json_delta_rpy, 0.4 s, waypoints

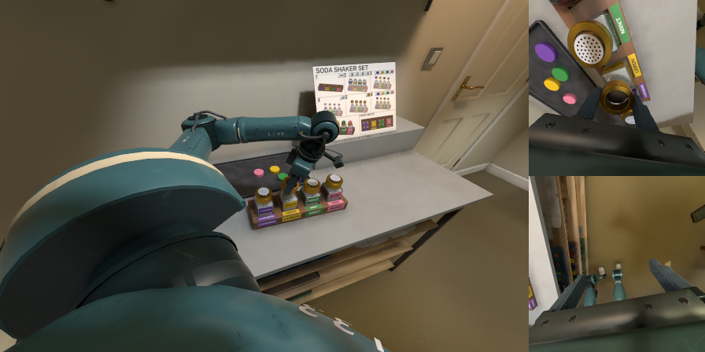R 516 -219 280, 0 0 -100, 0 -100 0, 110. L 390 351 133, -16 24 -96, -85 -52 1, 53. Base. Head 54 40. Camera 80 69 511, 45 62 -64, 81 -59 0

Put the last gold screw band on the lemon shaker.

{"right": {"position": {"x": 0.0, "y": -0.3, "z": -0.5}}, "left": {"position": {"x": -2.8, "y": 3.9, "z": -6.5}, "rotation": {"roll": -6.8, "pitch": -3.8, "yaw": 0.2}, "grip": 0.39}, "base": {"forward": 0.0, "left": 0.1, "turn_left": 0.0}, "head": {"pan": -0.1, "tilt": 0.0}}
